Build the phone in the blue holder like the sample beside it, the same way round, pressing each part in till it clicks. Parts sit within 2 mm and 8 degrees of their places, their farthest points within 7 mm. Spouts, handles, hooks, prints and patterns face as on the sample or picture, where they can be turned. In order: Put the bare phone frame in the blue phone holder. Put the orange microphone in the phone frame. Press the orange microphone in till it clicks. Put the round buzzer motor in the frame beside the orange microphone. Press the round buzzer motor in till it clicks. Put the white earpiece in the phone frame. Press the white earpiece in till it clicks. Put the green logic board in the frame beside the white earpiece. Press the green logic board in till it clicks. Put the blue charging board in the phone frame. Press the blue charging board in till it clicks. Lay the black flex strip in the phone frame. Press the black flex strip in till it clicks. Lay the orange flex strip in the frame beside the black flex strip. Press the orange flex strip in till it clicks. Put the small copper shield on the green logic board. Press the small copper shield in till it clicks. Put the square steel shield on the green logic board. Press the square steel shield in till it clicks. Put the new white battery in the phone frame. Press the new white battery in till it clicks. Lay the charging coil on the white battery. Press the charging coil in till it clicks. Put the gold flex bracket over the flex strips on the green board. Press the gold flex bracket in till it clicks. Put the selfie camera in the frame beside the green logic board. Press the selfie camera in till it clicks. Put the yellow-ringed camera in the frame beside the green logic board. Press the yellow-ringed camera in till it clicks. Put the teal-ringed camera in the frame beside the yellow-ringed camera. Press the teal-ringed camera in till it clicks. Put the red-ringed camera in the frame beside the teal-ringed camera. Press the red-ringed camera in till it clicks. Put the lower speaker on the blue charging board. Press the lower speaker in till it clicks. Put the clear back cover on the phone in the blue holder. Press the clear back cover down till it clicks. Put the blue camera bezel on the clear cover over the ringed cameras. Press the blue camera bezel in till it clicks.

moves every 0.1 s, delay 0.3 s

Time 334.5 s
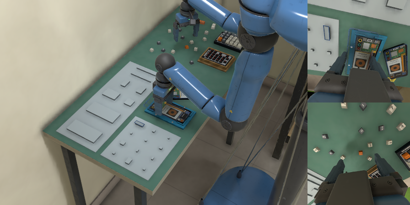C546 R538797646500600499592500538094e599749595 L510804535499600500555500584072e567763482

L501505501
L500502500
hold
hold
L500500500
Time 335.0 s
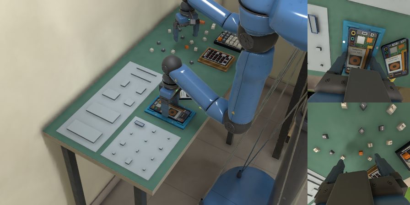C546 R538798646500600499592500538094e599749595 L515808537500600500555500584072e570763480

hold
hold
L500500500500500500510
L500500500500500500508
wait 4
L500499500
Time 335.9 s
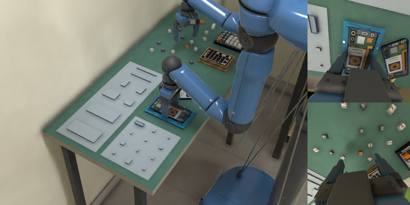C546 R538798646500600499592500538094e599749595 L515808537500600500555500584080e570763480

L501497500
L501496500
hold
hold
L500499499500500500460
hold
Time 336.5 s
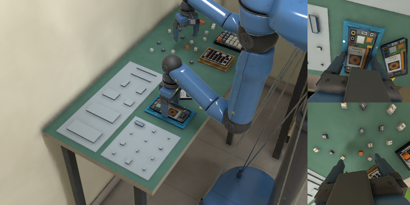C546 R538798646500600499592500538094e599749595 L515807537500600500555500584080e569763480

hold
hold
hold
hold
hold
hold
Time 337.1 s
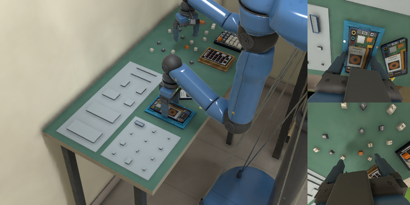C546 R538798646500600499592500538094e599749595 L515807537500600500555500584069e570763480

hold
L500501500
L500503500
L500506500
L501507500
L501509500
